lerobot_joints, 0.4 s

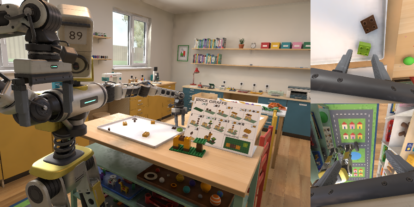R joints 18 134 4 107 139 -99 15, 279 -373 382, 0 0 -100, 0 -100 0, 110. L joints 89 75 -110 34 -64 77 98, 361 693 57, 11 -9 -99, 61 79 0, 48. Torso joints 452. Base. Camera 657 -727 514, -32 92 -21, 94 33 4
{"right_j1.pos": 18.3, "right_j2.pos": 134.3, "right_j3.pos": 4.4, "right_j4.pos": 106.8, "right_j5.pos": 138.6, "right_j6.pos": -99.0, "right_j7.pos": 15.2, "right_grip.pos": 100, "left_j1.pos": 89.0, "left_j2.pos": 75.2, "left_j3.pos": -110.2, "left_j4.pos": 34.3, "left_j5.pos": -64.3, "left_j6.pos": 77.1, "left_j7.pos": 97.8, "left_grip.pos": 44, "t1.pos": 452.4, "forward.pos": 0.0, "left.pos": 0.0, "turn_left.pos": 0.0}

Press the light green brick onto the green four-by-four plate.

{"right_j1.pos": 18.2, "right_j2.pos": 134.4, "right_j3.pos": 4.4, "right_j4.pos": 106.8, "right_j5.pos": 138.6, "right_j6.pos": -99.0, "right_j7.pos": 15.2, "right_grip.pos": 100, "left_j1.pos": 88.0, "left_j2.pos": 74.5, "left_j3.pos": -110.1, "left_j4.pos": 33.1, "left_j5.pos": -63.5, "left_j6.pos": 76.3, "left_j7.pos": 97.6, "left_grip.pos": 44, "t1.pos": 452.4, "forward.pos": 0.0, "left.pos": 0.0, "turn_left.pos": 0.0}
